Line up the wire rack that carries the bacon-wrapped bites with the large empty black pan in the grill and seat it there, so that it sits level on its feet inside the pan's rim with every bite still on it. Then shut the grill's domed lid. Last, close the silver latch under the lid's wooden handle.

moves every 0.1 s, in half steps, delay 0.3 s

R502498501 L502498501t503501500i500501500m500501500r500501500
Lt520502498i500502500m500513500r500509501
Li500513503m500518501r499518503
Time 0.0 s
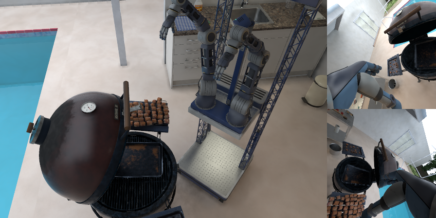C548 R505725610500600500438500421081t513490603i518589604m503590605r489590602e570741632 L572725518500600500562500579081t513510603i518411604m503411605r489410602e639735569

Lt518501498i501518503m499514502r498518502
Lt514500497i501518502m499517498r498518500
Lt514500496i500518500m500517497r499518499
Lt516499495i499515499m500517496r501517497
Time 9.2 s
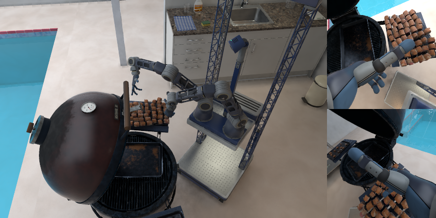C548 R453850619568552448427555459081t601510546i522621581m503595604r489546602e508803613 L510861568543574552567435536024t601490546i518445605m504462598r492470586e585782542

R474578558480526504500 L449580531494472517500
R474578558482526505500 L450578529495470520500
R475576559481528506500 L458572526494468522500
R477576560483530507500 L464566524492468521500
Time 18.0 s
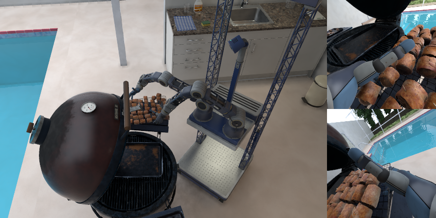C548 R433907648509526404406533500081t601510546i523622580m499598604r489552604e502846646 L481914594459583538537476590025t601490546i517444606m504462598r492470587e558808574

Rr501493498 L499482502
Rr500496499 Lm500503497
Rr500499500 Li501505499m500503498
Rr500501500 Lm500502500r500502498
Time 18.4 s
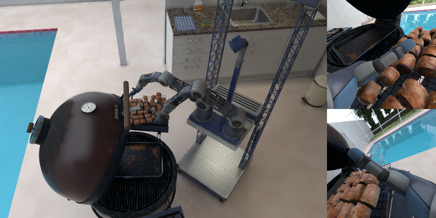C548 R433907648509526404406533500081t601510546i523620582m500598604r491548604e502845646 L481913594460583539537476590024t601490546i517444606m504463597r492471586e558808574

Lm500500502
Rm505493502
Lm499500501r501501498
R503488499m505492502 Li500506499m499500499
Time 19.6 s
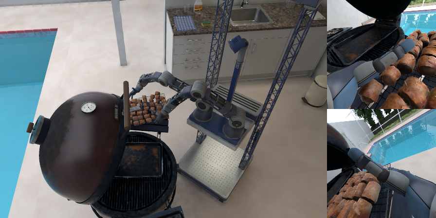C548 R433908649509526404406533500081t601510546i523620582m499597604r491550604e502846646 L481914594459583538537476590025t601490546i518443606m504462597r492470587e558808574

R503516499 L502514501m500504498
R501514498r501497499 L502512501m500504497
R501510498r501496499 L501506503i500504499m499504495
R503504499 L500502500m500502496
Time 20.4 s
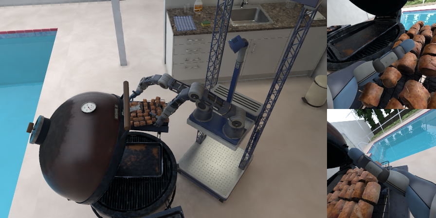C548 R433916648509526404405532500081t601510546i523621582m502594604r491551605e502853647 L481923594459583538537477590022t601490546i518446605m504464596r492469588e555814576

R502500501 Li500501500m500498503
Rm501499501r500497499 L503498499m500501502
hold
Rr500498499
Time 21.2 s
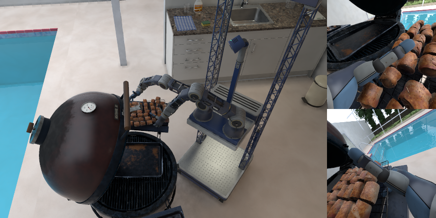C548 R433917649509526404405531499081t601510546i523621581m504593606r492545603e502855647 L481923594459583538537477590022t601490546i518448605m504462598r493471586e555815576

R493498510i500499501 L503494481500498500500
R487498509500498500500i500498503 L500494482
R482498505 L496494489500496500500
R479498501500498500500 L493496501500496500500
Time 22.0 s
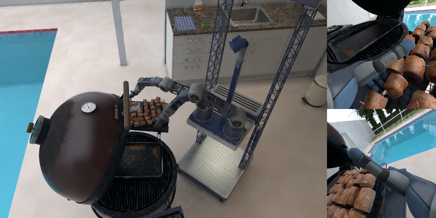C548 R427918650512526404405532497081t601510546i523621581m505592606r492545602e503866649 L479923590458583537534477591021t601490546i518450604m504462598r493472584e554815574

R494494495 L499496524
R499496497 L500496522
R503492499i500503496 L500496518
R503490499 L500492513
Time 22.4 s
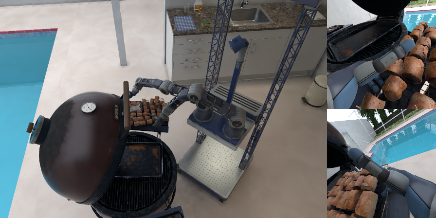C548 R425917648513526404405531495081t601510546i522621581m505592606r492545602e504872648 L478923593457583536534477591021t601490546i518450604m504462598r493472584e554816576

R503488499m501499500r500499500 L502488510
R503484499i500501499 L502486510
R504480497m502497500 L502484510r501503497
R502476496r501497499 L500480509
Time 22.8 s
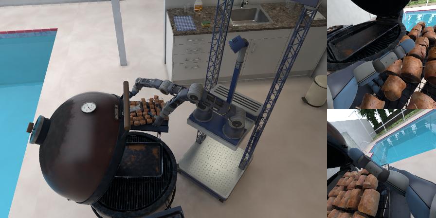C548 R425917648513526404405532496081t601510546i522623579m503594605r491546603e504870648 L478922595458583536534477591021t601490546i518450604m504462598r493471586e554816576

R502472496m502496501r501496498 L500474509m500502499
R502470496r501495498 L499468506m500504496
R502466496m502497501 L500462504502500501500m501507495r501504496
R504464497r500494498 L500460504m501508494
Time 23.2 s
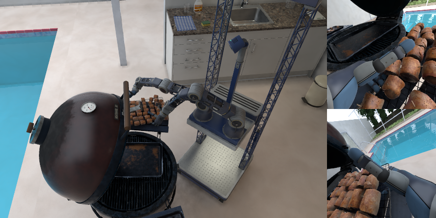C548 R425914648513526404405532496081t601510546i522623579m503594604r491548604e503866648 L478921595458583536534477591023t601490546i518449605m504459600r492468590e554815576

R503464499r500493498 L500462504m502508494
R503468499m503497501 L500466504r502505494
R502474496 L498472504
Lm500505497r501504495
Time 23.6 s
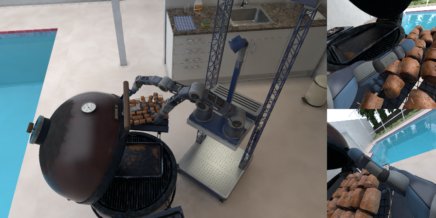C548 R425909648513526404405532496081t601510546i522623579m502595604r491547603e502860647 L478915596457583536533477591023t601490546i518449605m504460598r491467592e556812575

Rr500495498
Rm504495502
L500486504m499506495r501503497
hold
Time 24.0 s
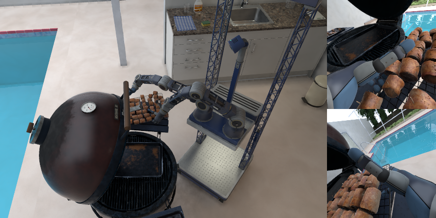C548 R425907648513526404405532496081t601510546i522623579m502596604r491546604e502858647 L478914595458583536533477591023t601490546i518449604m506460599r492468590e557811574

Rm501498500 Lm499504496
R502488501i500498502m500499500r501497499 L501486503
R502488501 L502484501i500501500
R504488502m501500500 Lm501510493
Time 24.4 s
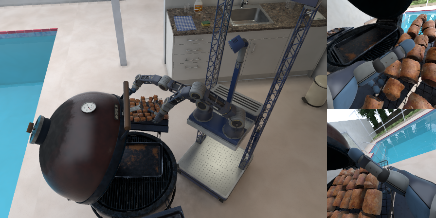C548 R425907647513526404405532496081t601510546i522623578m505592606r490547604e502858647 L478913596458583537534477591025t601490546i518448605m502456602r493471587e557811574

Ri501496504r501495498 Li500501500m500511493
R503490499i501494506r501494498 Lm499511492
Ri502492508 Li500499500m497511492
Ri502492508r501494498 Li499500500m498507495
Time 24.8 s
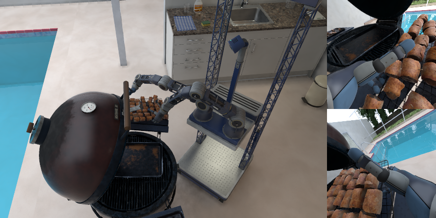C548 R425906648513525404405532496081t601510546i522622579m505593605r490549604e502858647 L478913596458583536533477591025t601490546i519449605m507455603r493471587e557810574

Ri503493507r501496498
Ri504495506 Li500501500
Ri505495505
R504496500i506496505 L501490503
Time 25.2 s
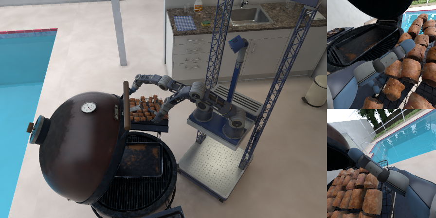C548 R424906647513525404405532496081t601510546i521619583m505592605r491548604e502857647 L478913596458583536533477591025t601490546i518449605m506456603r493471587e557810574

R504502500i506498502 L501494503
R504510500i507499501 L501500503
R503514499i507499500r501496499 L501504503
R503516499i508504493 L501504503
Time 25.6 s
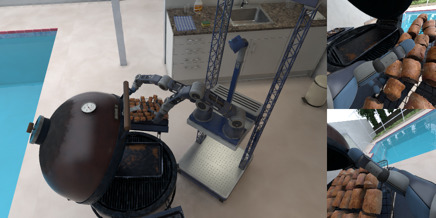C548 R425907648512525404405532496081t601510546i522620582m505592605r491549604e502858647 L478913596458583537533477591025t601490546i519449605m506456603r493471587e557811574

R504516500i504504493 L502504501
R504516502i498505493r501495498 L502504501
R503516499i495504495m502498501 L502504501
R503512499i495501499 L502502501
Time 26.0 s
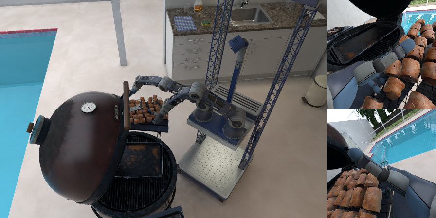C548 R425912648513525404405532496081t601510546i529621580m504594605r491550604e502863647 L478916596458583537533477591025t601490546i519449605m506456603r493471587e556813575

R503508499i496499501 L502500501
R502506501i498498502m503497501r500497499 L502498501m498508494
R502502501 L503498499
Ri500503496r501499500 L505498494
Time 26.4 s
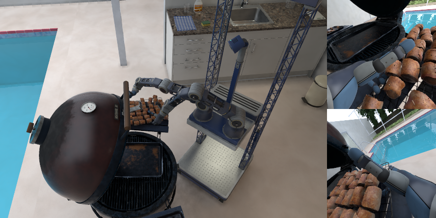C548 R425917648513525404405532496081t601510546i523623579m502595605r492549604e503868648 L478919596458583537533477591025t601490546i519449605m506456603r493471587e555814575

R503500499i500505493r501500500 L506498487
Ri499505493r501499499 L507498481m500505496
Ri500502497r500498499 L509500478
Ri500498502 L509504478
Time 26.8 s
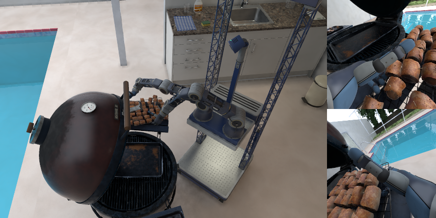C548 R425917648513526404405531496081t601510546i523623579m504593605r492548603e504870648 L478919595457583537534477591022t601490546i518449605m504461599r493471587e555814575

Ri500496505m501499500 L509504482
Ri500496505 L507502490
L504498495
hold
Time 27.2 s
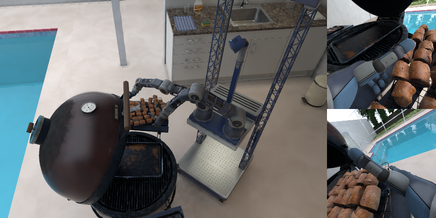C548 R425917648513526404405531496081t601510546i523623578m504593605r492546602e504870648 L479920590457583537534477591021t601490546i518449605m504463597r493471587e555813573

Ri500498502
Ri500497503 Li499501499m500504497r500502496
Ri500497504 Li499498500m500501499r499500497
Ri500497504 Li499497501m500500501r499499499
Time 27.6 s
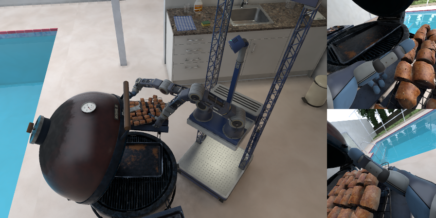C548 R425917648513526404405531496081t601510546i523621580m504593605r492546602e504870648 L479920590457583537534477591021t601490546i518449605m504463597r493471587e555813573

Li500496501m500498502
hold
Ri499497503 Lm500499500
hold
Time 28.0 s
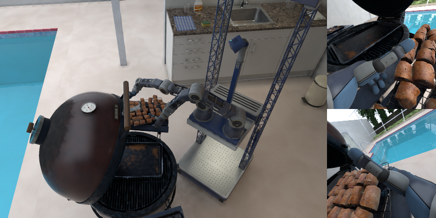C548 R424917648513526404405531496081t601510546i523620582m504592605r492546602e504870648 L479920590457583537534477591022t601490546i517447605m504464597r492471585e555813573

Ri499498501
hold
hold
Ri500499501
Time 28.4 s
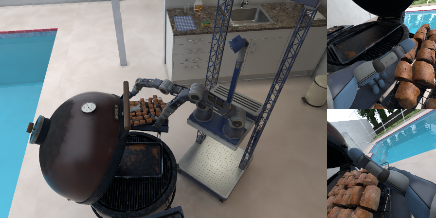C548 R424917648512526404405531496081t601510546i522620582m504592605r492546602e504870648 L479920590457583537534477591023t601490546i518446605m504463597r492470585e555813573

Ri501500501
Ri501498503
Ri501497504 L502500501500498500500
Ri501497504 L498506508498490499500
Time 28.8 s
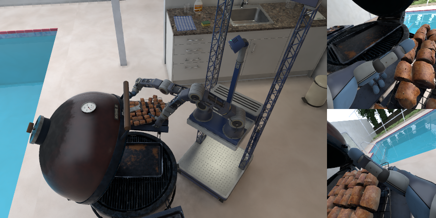C548 R424917648513526404405531496081t601510546i522621581m504592605r492546602e503870648 L479920590457583537534477591023t601490546i518446605m504463597r492470585e555813573

L497512516496484500500
R504496502i500498503 L497512521494488499500
Ri499499501 L497510519492496498500
R505498504i499503496 L497506521
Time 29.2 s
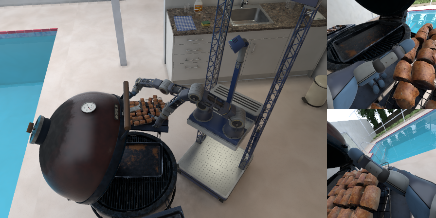C548 R424917648512526404405531496081t601510546i523620582m504592605r492546602e503870648 L478922591456583533528478594023t601490546i518446605m504463597r492470585e554816575

Ri498503496 L499502524
R505498504 L499498524
R503496504i500503496 L498498521
R503496504i501503496 L497498519
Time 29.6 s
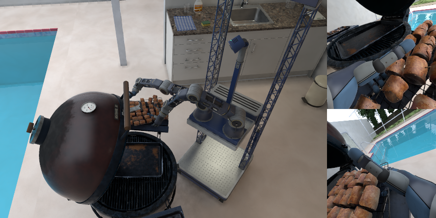C548 R425918648513526404405531496081t601510546i522621581m505592605r492546602e504872649 L477924596456585529526481595023t601490546i518446605m504463597r492470585e552820578

Ri502502497 L499498515
Ri501500499 L500498513i500503499
Ri500499501 L501498512i500508498
Ri500497503
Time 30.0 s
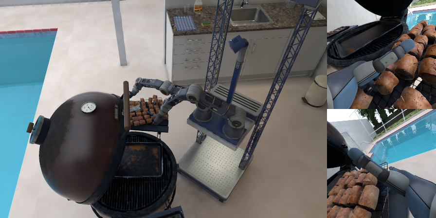C548 R425918649513526404405531496081t601510546i522624578m505592605r492546602e505874649 L476924599456585528525481595025t601490546i518442606m504463597r492470585e552821580

hold
Li499510498
hold
hold
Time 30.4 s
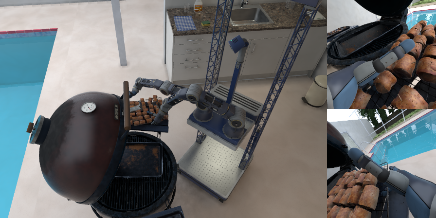C548 R425918649513526404405531496081t601510546i523621580m505592605r492546602e505874649 L476924599456585528525482595026t601490546i518440606m504463597r492470585e552822580

R504496502 L503496508504502502500i500510498
L504494506
R502494501 L504492506506502501500
L503492508
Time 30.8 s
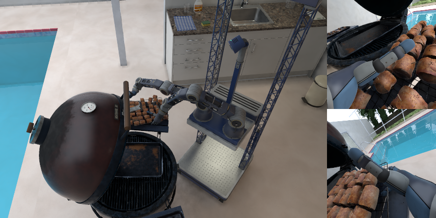C548 R425917649513526404405531496081t601510546i523620581m505592605r492546602e505874649 L476924600455585529525481595026t601490546i517440606m504463597r492470585e552822580

L503492508504500502500
Rr500499499 Li500506499r500501498
Li500507498r501501497
Rr501499499
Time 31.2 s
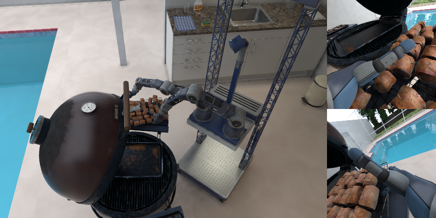C548 R425917649513526404405531496081t601510546i523620581m505592605r492546602e505874649 L476923600455584531525479594023t601490546i517445605m504463597r492469586e552821579

Lr501502496
R504492502r501499500
R504490502r500498499 L503488504r500503497
R503486499 L503484504502502501500r500503498
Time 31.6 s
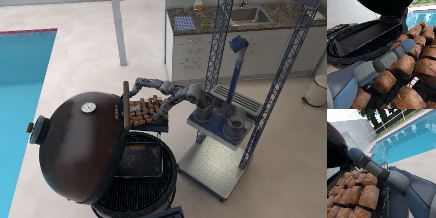C548 R425917649513526404405531496081t601510546i523620581m505592605r493545602e505874649 L476923600455584531525478594023t601490546i517447605m504463597r492469585e552821579

R503482499 L500480504504502502500r500504498
R503478499 L501476503r500504497
R502476501 L501472503r500504496e508484502
R503474499 L499468502r500504495
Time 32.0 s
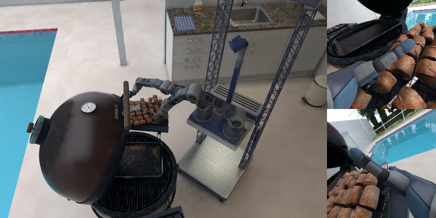C548 R425916649513526404405532496081t601510546i523620581m504593605r493547602e504871649 L476923601455583532526477594023t601490546i517447605m504463597r492470586e553820579

R503470499 L499464502r500503496
R503466499r500495498 L499460502i500505499r500501497
R503466499 L499460502r501500498
R503466499e492474489 L500462500r500498499
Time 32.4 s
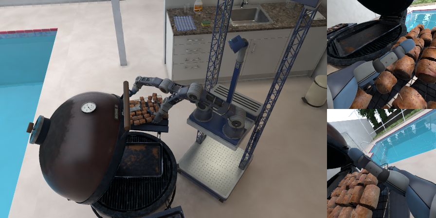C548 R425913649513526404405532496081t601510546i523620581m503594605r493547602e504866649 L476919601454583533526477594023t601490546i517446605m504463597r492471586e554817579

R503472499e491476491 L500466500r500498499
R501480498 L499474502
Rr500496499 Li500505499r501501497
Lm500502499r501504495
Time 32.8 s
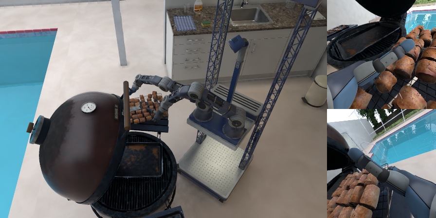C548 R425908649513526404405532496081t601510546i523620581m503594605r493547602e502861647 L476914601454583533526477594024t601490546i517446605m504462598r492468587e555814578

Lr501506494
Lm500503499
Rr500495498 Lm500503498r500506494
R503490499 Lr499507493
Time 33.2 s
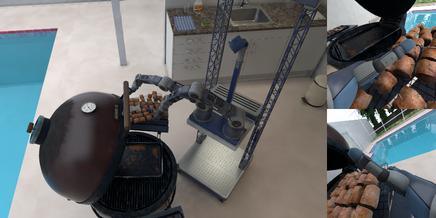C548 R425907649513526404405532496081t601510546i523620581m503594605r492548602e502861648 L476914601455583533526477594024t601490546i517445605m504462598r492468587e556814577

R503488499 L500482500r499506493
R503486499 L500480500
Lm500500499r501502496
Rm503497501 Lm500499500r502500497
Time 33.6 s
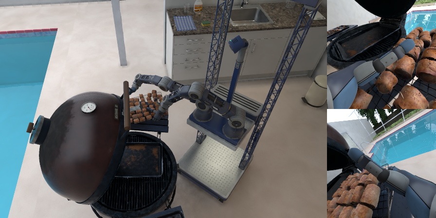C548 R425907649513526404405532496081t601510546i523620581m502595604r492547602e502861648 L476914601455583533526477594022t601490546i517448605m505464597r491472584e556814577

Lm500497500r501498499
Lm500497501r501497500
Lm499498501r500498500
Rm504496501 Lm499500501r500500499
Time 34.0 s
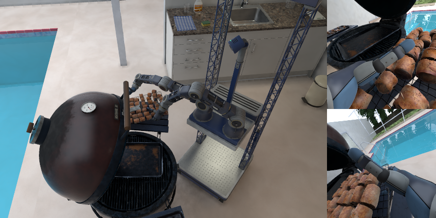C548 R425907649513526404405532496081t601510546i523620581m502595604r492547602e502860647 L476913601455583533526477594022t601490546i517447605m505463597r492471584e556814577

Lm499503501r500503498
Lm500504500r500507497
Rm502497501 Lm500502499r500509495
Lr499509493
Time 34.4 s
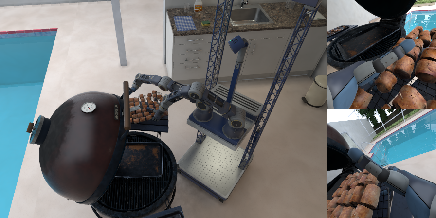C548 R425907649513526404405532496081t601510546i523620581m503594604r492547602e502860647 L476913601455583533526477594025t601490546i516444606m504461599r491466587e556814577

Lm501500497r499510490
Lm501500499r500508489
Lr502505491
Rm504496501r500497499 Lm499500501r502501494
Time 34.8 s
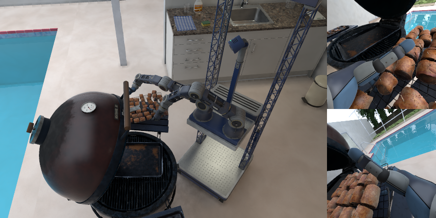C548 R425907649513526404405532496081t601510546i523620581m502594604r492547602e502860647 L476913601454583533526477594023t601490546i516446605m504463597r491471587e556814577

Lm499500501r501498497
Lm499501501r501496499
Lr500496499
Rm505495501 Lr500497499
